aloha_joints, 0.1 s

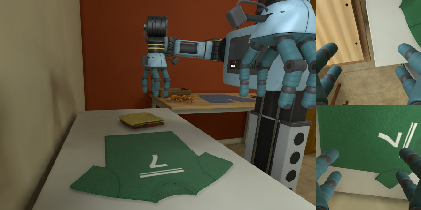R joints 92 22 -84 92 92 -96 -29, 464 -36 236, 0 0 -100, -17 99 0, 80, tips 19 -47 131, 19 49 131, -19 49 131, -19 -49 131. L joints 145 83 -129 118 103 -101 114, 380 363 289, -1 0 -100, -17 -99 0, 80, tips 19 47 131, 19 -49 131, -19 -49 131, -19 49 131. Torso joints 702. Base. Camera 647 589 325, -29 -93 -21, -96 29 4
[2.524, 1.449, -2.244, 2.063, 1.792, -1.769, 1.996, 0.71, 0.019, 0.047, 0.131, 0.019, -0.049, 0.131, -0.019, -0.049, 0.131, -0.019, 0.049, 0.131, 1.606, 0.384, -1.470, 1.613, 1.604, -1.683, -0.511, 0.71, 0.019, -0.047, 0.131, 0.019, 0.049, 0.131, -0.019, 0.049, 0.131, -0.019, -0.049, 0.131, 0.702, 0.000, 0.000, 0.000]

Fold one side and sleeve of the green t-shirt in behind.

[2.430, 1.440, -2.216, 2.120, 1.764, -1.692, 1.916, 0.55, 0.019, 0.036, 0.131, 0.019, -0.038, 0.131, -0.019, -0.038, 0.131, -0.019, 0.038, 0.132, 1.570, 0.453, -1.486, 1.700, 1.577, -1.656, -0.636, 0.54, 0.019, -0.035, 0.131, 0.019, 0.037, 0.131, -0.019, 0.037, 0.131, -0.019, -0.037, 0.131, 0.703, 0.000, 0.000, 0.000]
